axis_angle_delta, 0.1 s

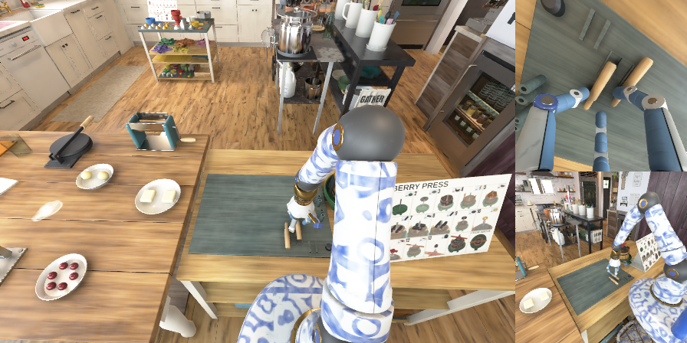R 443 13 55, 0 0 -100, 0 100 0, 42, tips 0 -29 147, 25 15 147, -25 14 147. Base. Camera 19 153 795, 68 1 -74, 2 -100 0

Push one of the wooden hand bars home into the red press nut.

position: 0.0 -0.1 -0.4; rotation: -0.16 -0.02 0.99 0.3; gripper: 4.2; thumb: 0.0 0.0 0.0; index: 0.0 0.0 0.0; middle: 0.1 0.0 -0.1
